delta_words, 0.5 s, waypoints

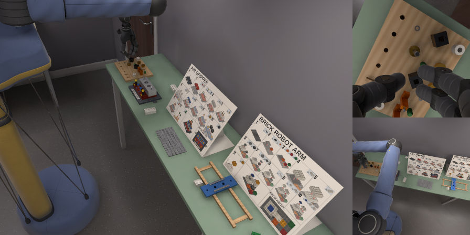R -283 882 1687, 3 100 9, 62 -9 78, 15, tips 0 -20 176, 15 18 178, -15 18 178. Base. Camera 1004, 2 65 76, 100 -4 0

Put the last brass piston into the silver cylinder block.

R left 12 down 17 away 24 tipaway 0 open 1t500500500i500500500m500500500 B500500500
